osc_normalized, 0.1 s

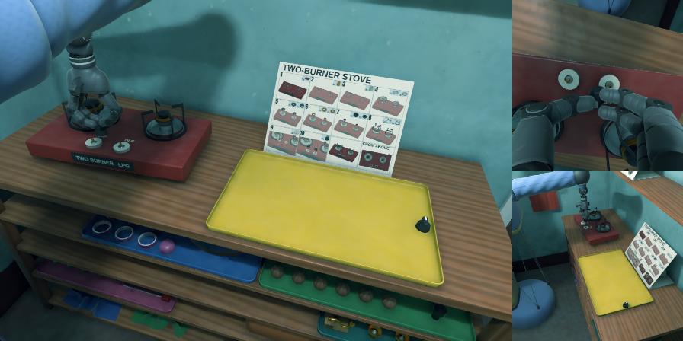R 699 139 139, -1 -1 -100, -21 98 0, 4, tips 0 -15 159, 15 12 160, -15 12 160. Base. Camera 14 -562 677, 75 24 -61, 33 -94 5

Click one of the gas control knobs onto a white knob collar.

[0.002, 0.040, -0.003, 0.005, 0.004, -0.031, 1.00, 0.000, 0.000, 0.000, 0.000, 0.000, 0.000, 0.000, 0.000, 0.000, 0.000, 0.000, 0.000]
